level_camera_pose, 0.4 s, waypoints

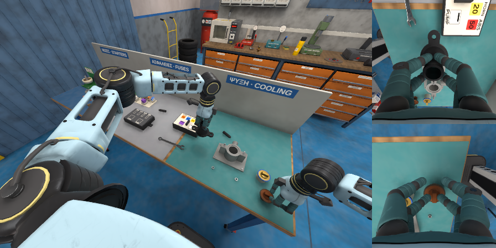R 358 550 130, 0 100 -1, -49 0 -87, 26, tips 19 -21 131, 19 21 131, -19 14 130, -19 -14 129. L 84 447 424, -1 100 0, 49 0 87, 1, tips 20 7 130, 19 -10 130, -19 -14 130, -19 13 130. Base. Head 29 46. Camera 1491, 0 72 69, 100 0 0
R589637282500600499451500413026t500500500i500500500m500500500r500500500 L521612356499600500549500587001t500500500i500500500m500500500r500500500 B500500500 E500500

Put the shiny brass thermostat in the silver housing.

R592630292501600500451500413027t500499500m500506501r500493501 L521612356499600501549500587000t499487493i500522488m500522489r500480489
